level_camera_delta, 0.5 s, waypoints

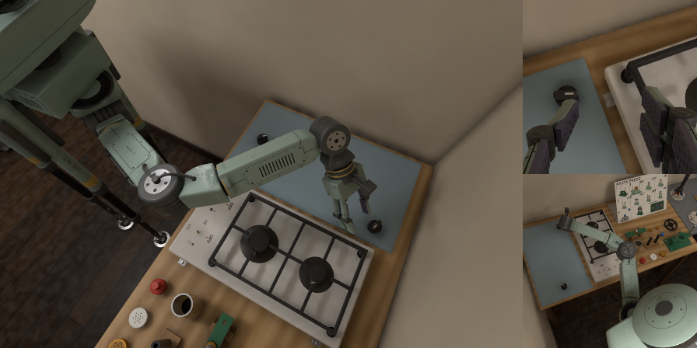R 224 707 238, 38 80 -46, -77 0 -64, 58. Base. Camera 835, -2 89 45, 100 2 0

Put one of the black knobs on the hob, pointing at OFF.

R575535518494517496500 B500500500
